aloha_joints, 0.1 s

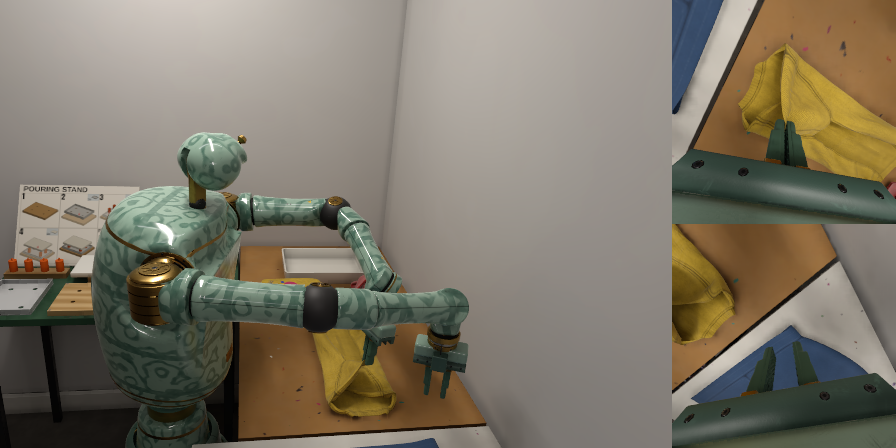R joints 102 7 -109 38 -103 97 -78, 651 -136 142, 0 0 -100, 98 -21 0, 25. L joints 105 7 -111 77 131 -86 122, 504 8 111, -9 -3 -100, -54 84 2, 2. Torso joints 301. Base. Camera 441 -1140 878, -3 94 -34, 100 6 7
[1.832, 0.130, -1.943, 1.347, 2.294, -1.492, 2.133, 0.02, 1.773, 0.121, -1.895, 0.665, -1.804, 1.697, -1.366, 0.23, 0.301, 0.000, 0.000, 0.000]

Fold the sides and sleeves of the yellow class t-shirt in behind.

[1.803, 0.122, -1.949, 1.291, 2.284, -1.484, 2.123, 0.00, 1.773, 0.121, -1.895, 0.665, -1.803, 1.697, -1.366, 0.23, 0.301, 0.000, 0.000, 0.000]
